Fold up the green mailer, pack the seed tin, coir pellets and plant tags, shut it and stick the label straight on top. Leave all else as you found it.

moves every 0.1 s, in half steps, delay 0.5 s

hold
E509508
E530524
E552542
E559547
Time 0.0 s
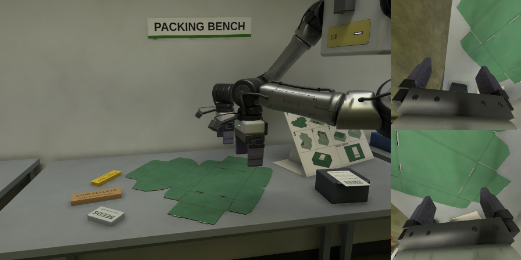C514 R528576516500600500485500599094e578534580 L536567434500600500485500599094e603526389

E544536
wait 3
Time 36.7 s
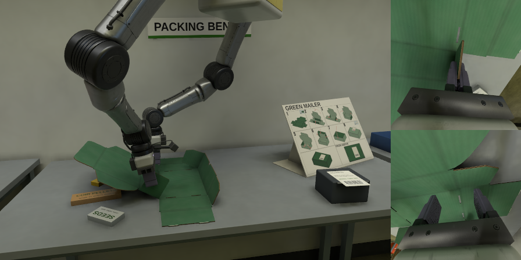C514 R457599524500600500488500599070e524515550 L463598465518598502512500401002e450498403

R521462550
R509472570
R503480584
R518476587
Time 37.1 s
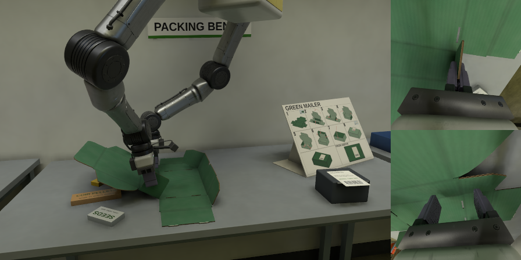C514 R455601523500600500488500599070e522514548 L463598465518598502512500401002e450498403

R549466574 L502502499
R589458537e594498569 L506502499497500513500
R614454495 L511500499495500525500
R614466446 L522502500493502544500e528520501
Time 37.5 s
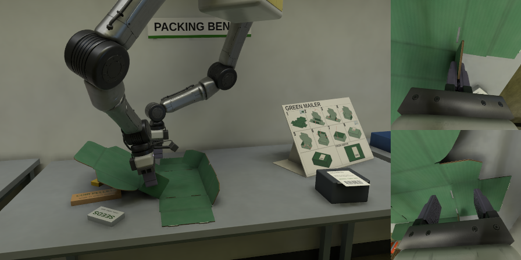C514 R459594533500600500488500599070e530516558 L463598465518598502512500401002e450498403

R595488413 L532502501491502561500e546534510
R561532412 L537508501490502573500
R535572437 L538512503490500573500
R515592468 L536518504491500565500
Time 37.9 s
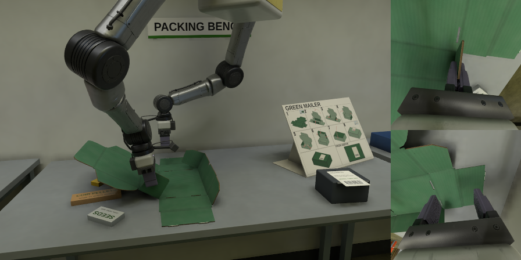C514 R468587547500600500488500599070e542515572 L463598465515599502512500401002e450499403

R505586488 L531520504491500556500
R503554501 L524520503493500544500
L517518502495502530500
R500500500 L510514502498502517500
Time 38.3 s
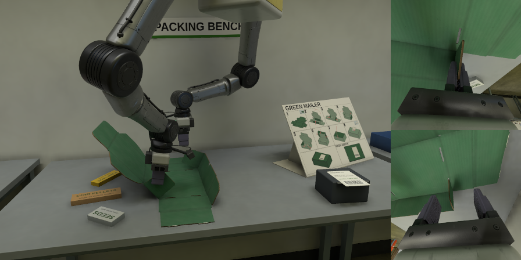C514 R487585534500600500488500599070e557516570 L468597465476597497512500401003e458505404

L505512502497500508500
hold
L501508502499500498500
hold
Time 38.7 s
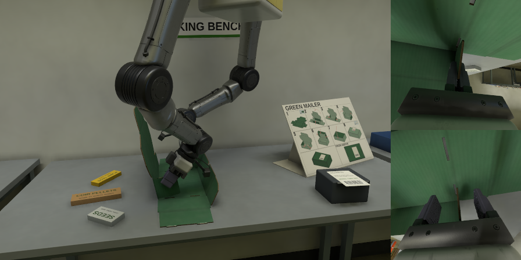C514 R489602530501600500488500599070e554519562 L474599466434575491513500401003e475515414

hold
hold
hold
R499500503
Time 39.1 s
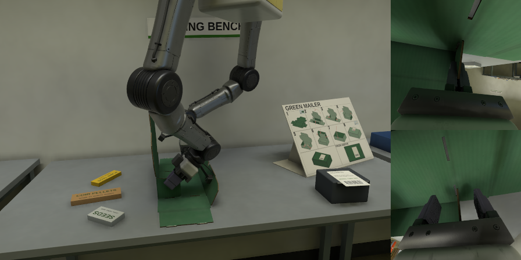C514 R489602529500600500488500599070e554519562 L475600466429569490513500401003e477516416

hold
R499500503
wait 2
R501470502500500500460
R501438502498500501460
R505418509493502499460
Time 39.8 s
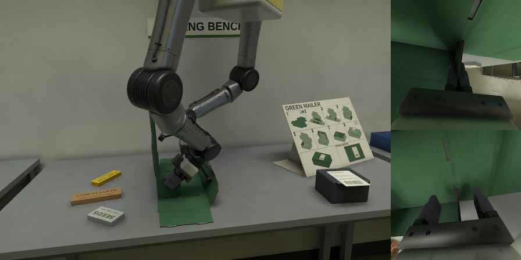C514 R489602530500600500488500599070e554519562 L475600466429569490513500401002e477516416

R512420519484506499500
R528442546475508499460
R539472572470508498460 L500506500500502496500
R515512578465510498460 L501504493500504487500
R474542558463512499460 L503502485501506477500
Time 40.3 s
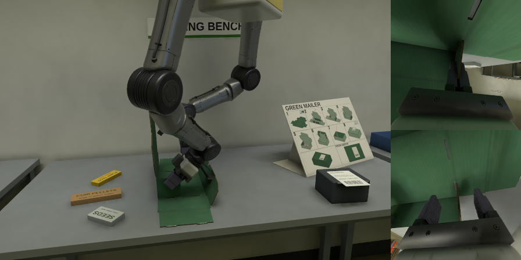C514 R489594530500600499488501599070e556518565 L475600466429569490513500401002e477516416

R433556523463512499500 L505500470503508462500
R415554492466510500500 L509496457502510452500
R418552472468510499500 L511496447500512444500
R433552467472510499500 L512496444499512442500e439448439
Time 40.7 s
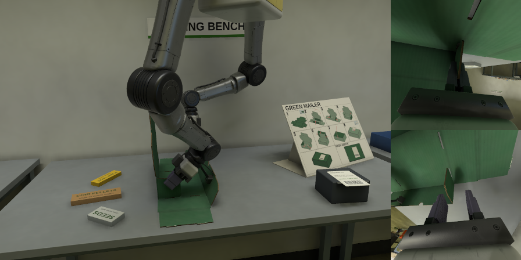C514 R494584540500598481494519598035e565514576 L475600466429570491512500401003e477516416

R453554461484506499500 L512498449496514439500
R468552460494502501500 L507500456494514440500
R486534473 L501502468492512446500
R498512492 L500504478493508456500
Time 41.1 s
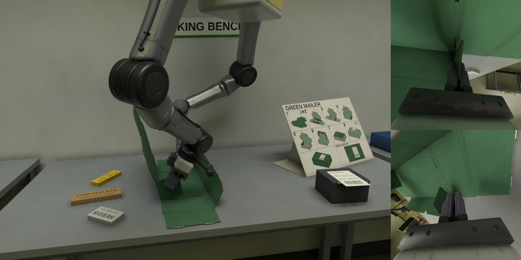C514 R480595544498590456501544590000e555514575 L476599461449586498505501400003e470511406

L496506493498504470500
L497506495499500480500
L498506496499500489500
hold
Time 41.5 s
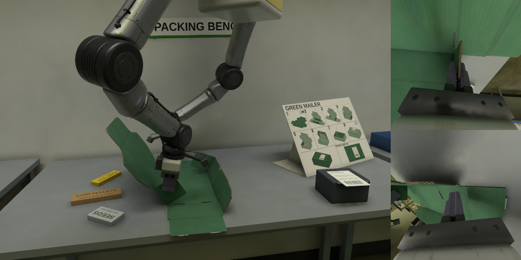C514 R470606535497584446504554584000e537516563 L477598451492600500496500400003e456498395

hold
hold
R495516496496500500500
R492530488493500499500
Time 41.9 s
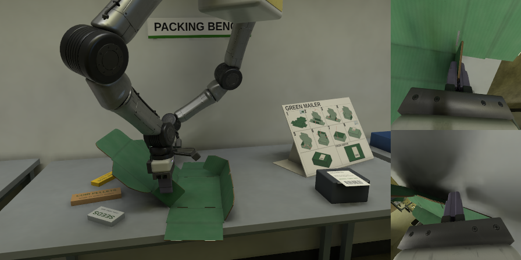C514 R471606536497585447504553585000e537516563 L476598450508600500495500400002e451496395

R491522478
R497506472
R501486477500500500500
R504470482
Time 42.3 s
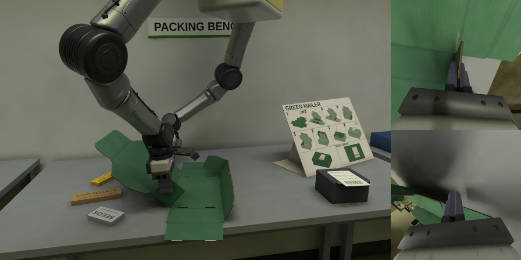C514 R471606536497585447504553585000e537516563 L476598450508600500495500400002e451495395

R514466488502500499500
R526468484504500500500
R531472482507500501500
R533474476511500499500e548502518
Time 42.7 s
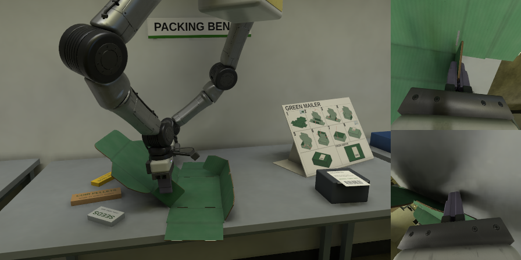C514 R469609532497583444505556583000e531516558 L476598450509600500495500400002e451495395

R531480473512500498500
R533482467515500499500
R540482464518500500500
R542478463521500498500
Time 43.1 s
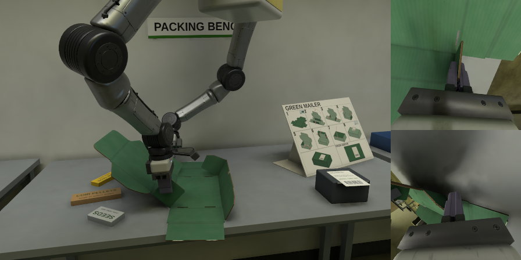C514 R473603529497584446504554584000e540517561 L476598450509600500495500400003e451495395

R535480464532500497500
R522484464539500498500
R512488462542500499500
R508490462541500497500
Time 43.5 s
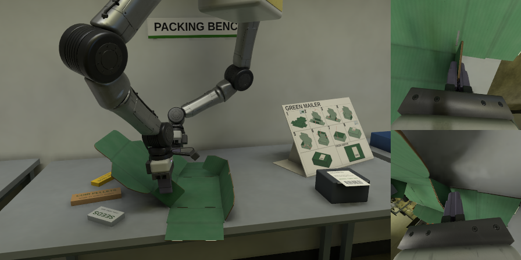C514 R479598524497589455505545589000e549518564 L476598450509600500495500400002e451495395

R499496460535500498500
R495502460524500499500
R490510463512500498500
R485516463
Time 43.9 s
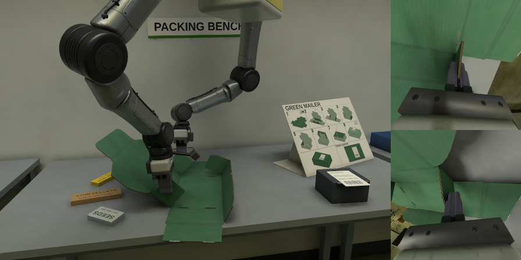C514 R485594516499597477505523597000e555519561 L476598450509600499494500400002e451495395

R481520467
R480522470
R480522479
R481522485
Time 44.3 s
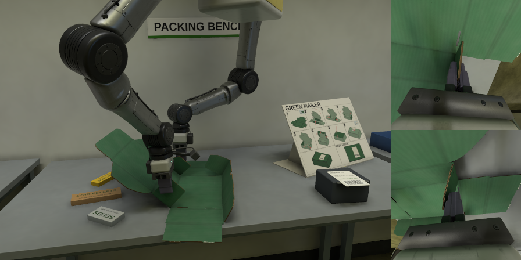C514 R485594509500600499506501600000e551521551 L476598450509600499494500400002e451495395

R485518492
R489512497
R507494505
R525476514
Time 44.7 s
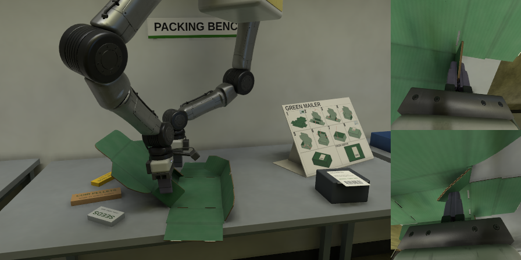C514 R481598502500600500506500600000e545521543 L476598450509600499494500400002e451495395

R536466531
R534468539
R520480530
R509492513
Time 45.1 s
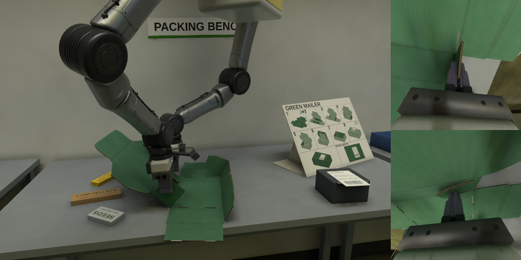C514 R478601500500600500505500600000e541521540 L476598450509600499494500400002e451495395

hold
hold
R503488532500500500540
R508476563500500500540e518494556
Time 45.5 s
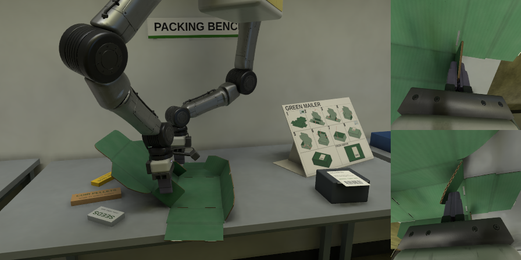C514 R484594506500600500506500600000e548521546 L476598450509600499495500400002e451495395

R525468584500500500540
R548464572500500500540 L503504501499500503500
R585462542500500500540 L507504501499500512500
R607464508500500500540 L513504500500500522500
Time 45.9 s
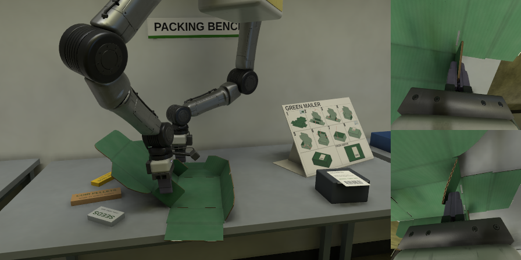C514 R484594507500600499505500600000e550521548 L476598450509600500495500400002e451495395

R607476458500500500540 L517506498500502531500
R583496426500500500539 L521506498501502538500
R550538427 L524510499502500546500
R525574453 L529514499502500555500
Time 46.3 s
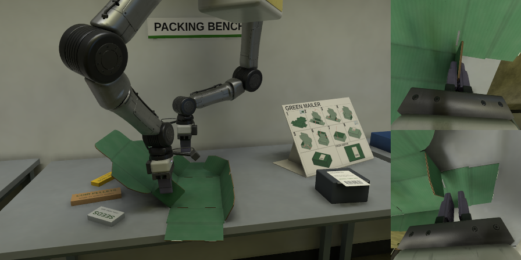C514 R491587522500600500506500600017e557519561 L476598450507600499495500400002e451495395

R510590479e479510468 L530516501501500558500
R504582491e475508477 L530518501502500555500
R500550500 L522516500502500544500
R503518501 L516514501500502531500
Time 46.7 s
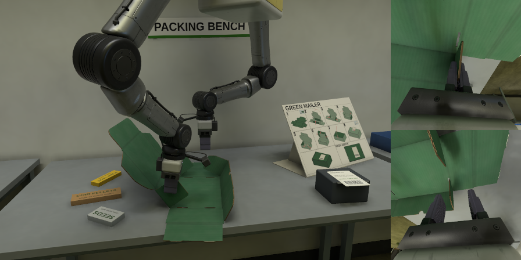C514 R510583513500600499505501600053e574518562 L480598450483599501494500400002e458499393

L510512502500500518500
L505508502499500512500
L504506503
hold
